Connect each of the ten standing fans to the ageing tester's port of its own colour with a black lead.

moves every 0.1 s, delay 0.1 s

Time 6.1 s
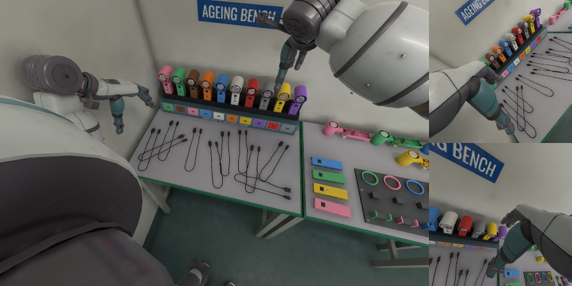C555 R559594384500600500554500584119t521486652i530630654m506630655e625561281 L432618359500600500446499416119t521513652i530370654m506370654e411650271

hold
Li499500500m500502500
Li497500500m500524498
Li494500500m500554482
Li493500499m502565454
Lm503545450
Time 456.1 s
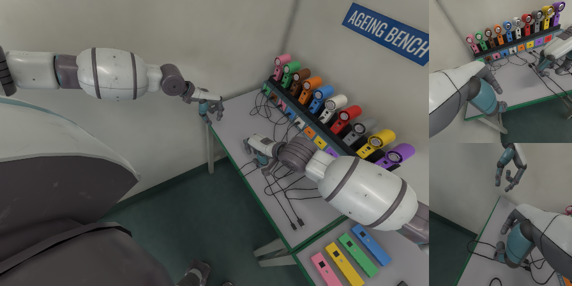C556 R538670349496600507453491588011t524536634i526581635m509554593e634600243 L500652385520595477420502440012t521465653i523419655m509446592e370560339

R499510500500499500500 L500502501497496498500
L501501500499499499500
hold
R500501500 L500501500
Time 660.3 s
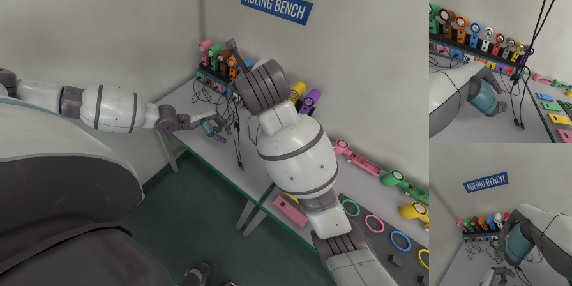C556 R519594375456571555578499563000t524545633i529560634m509556579e580632263 L513658366572557462453500412012t521464653i523419654m509446593e367573333

L514510487497498495500e502535484
L511509491
hold
hold
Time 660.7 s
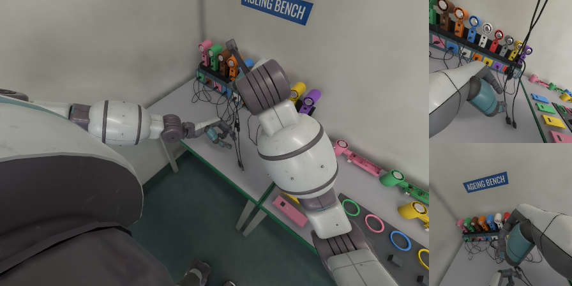C555 R520594375456571555578499563000t524545633i529560634m509556579e581632263 L518661363576553462455500411012t521464653i523419654m509446593e368583328

hold
L500500499499500500500
hold
hold
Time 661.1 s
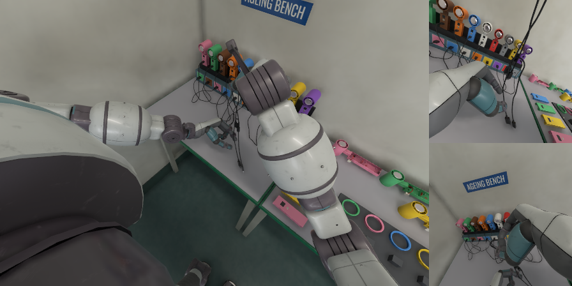C555 R520594375456571555578499563000t524545633i529560634m509556579e581632263 L518661363576553461455499411012t521464653i523419654m509446593e368583328

L503504498
L506507496
L508509493
L507508494
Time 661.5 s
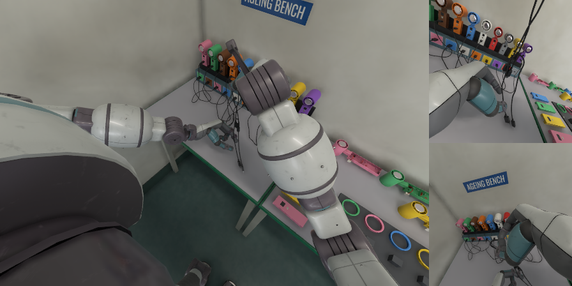C555 R519594375456571555578499563000t524545633i529560634m509556579e581632263 L520664361575553461455499411012t521464653i523419654m509446593e369587327

L505505496
hold
hold
Lt500499500
Lt500496500i500503500
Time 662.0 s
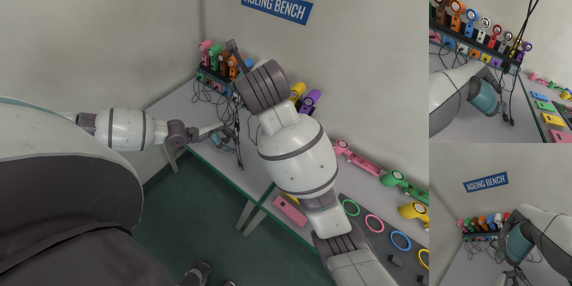C555 R519594375456571555578499563000t524545633i529560634m509556579e581632263 L521665360576553461455499411011t521464653i523419654m509446593e370590326

hold
Lt500496500i500504500
Lt500496500i500504500
Li500504500
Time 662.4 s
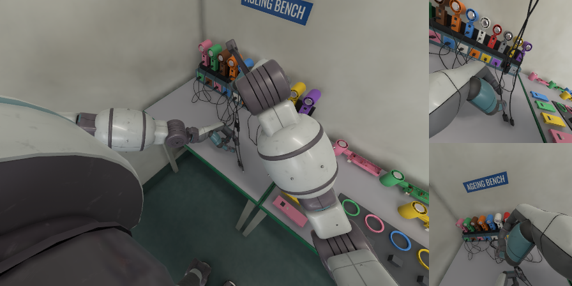C555 R519594375456571555578499563000t524545633i529560634m509556579e581632263 L521665360576553461455499411004t521459653i524423655m509446593e370590326

Lt500496500i501504500
Lt500496500i501504500
Lt500496500i501504500
Lt500496500i500504500
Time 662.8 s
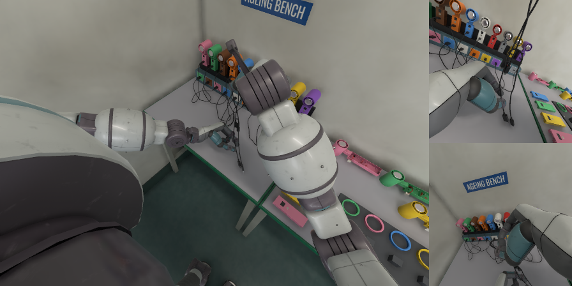C555 R519594375456571555578499563000t524545633i529560634m509556579e581632263 L521665360576553461455499411000t522454653i525429655m509446593e370590326

Lt500496500i500504500
Lt500496500i500504500
Lt500495500i501505500
Lt500494500i501505500
